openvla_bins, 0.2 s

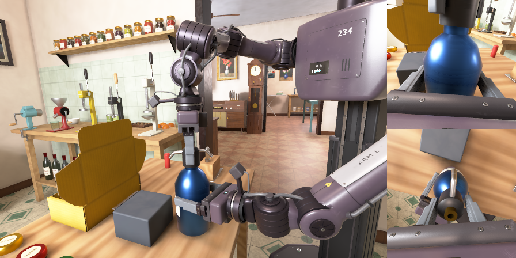R -7 70 503, 4 98 19, 2 -19 98, 50. L -4 173 522, -78 0 62, 61 -17 77, 92. Base. Camera 1126, -4 -98 -19

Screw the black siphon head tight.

128 128 128 128 128 128 146 128 128 128 128 128 128 189 128 128 128
